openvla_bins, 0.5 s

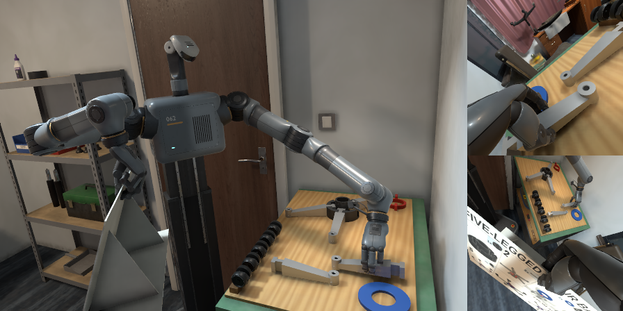R -297 98 889, -40 90 18, 90 35 26, 0, tips 17 40 123, 24 53 125, 6 53 124, -14 43 56. L 434 348 1067, 10 96 27, 45 -29 85, 30, tips 17 -23 123, 26 -69 125, 6 -70 124, -13 -40 62. Base. Camera 1545, -10 -96 -28

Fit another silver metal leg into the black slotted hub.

128 128 128 128 128 128 0 128 128 128 128 128 128 128 128 128 128 128 128 123 56 148 129 146 133 39 128 128 128 128 127 128 128 128 128 128 127 124 128 128 128
